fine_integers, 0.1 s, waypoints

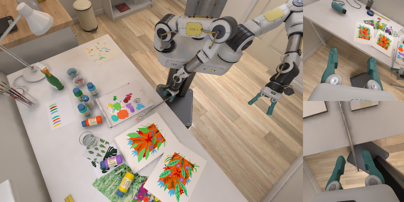R 240 -102 34, 19 -18 -97, -69 -73 0, 42. L 371 302 296, 74 -36 -57, -43 -90 1, 72. Camera 748 -167 909, -46 -4 -89, -16 99 4
23972,-10236,3397,28025,-11167,3705,4224,37095,30154,29583,25429,-5743,13313,7200

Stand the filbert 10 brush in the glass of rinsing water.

23896,-10211,2437,27938,-11253,3799,2224,37159,30119,29573,25399,-5843,13320,7200
